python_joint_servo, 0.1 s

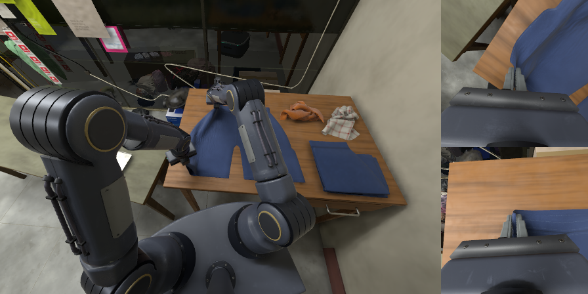R joints -9 69 -19 58 -31 25 44, 753 -220 827, 55 -17 -82, -31 -95 -1, 8. L joints -45 46 -20 113 -24 28 63, 412 36 854, 17 6 -98, 22 -98 -2, 3. Torso joints 505. Base. Head -17 57. Camera 40 -21 1505, 51 -16 -84, -30 -96 0
right.servo_j([-0.154, 1.198, -0.329, 1.004, -0.546, 0.433, 0.767])
right.gripper.move(0.008)
left.servo_j([-0.788, 0.800, -0.347, 1.973, -0.419, 0.493, 1.103])
left.gripper.move(0.003)
torso.move(0.505)
base.move(0.000, 0.000, 0.000)
head.move(-0.300, 1.001)

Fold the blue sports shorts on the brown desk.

right.servo_j([-0.130, 1.159, -0.292, 1.024, -0.538, 0.439, 0.724])
right.gripper.move(0.005)
left.servo_j([-0.854, 0.768, -0.325, 1.952, -0.427, 0.576, 1.088])
left.gripper.move(0.002)
